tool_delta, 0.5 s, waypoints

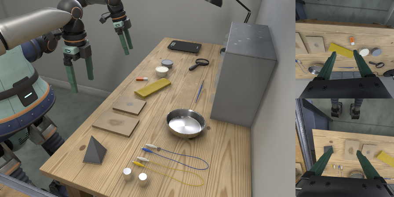R -211 372 623, 0 100 0, 36 0 93, 80. L -83 391 964, 26 97 -3, 21 -3 98, 57. Camera 1461, 1 57 82, 100 -2 0

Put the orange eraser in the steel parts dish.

R500500500 L509543616493460476489
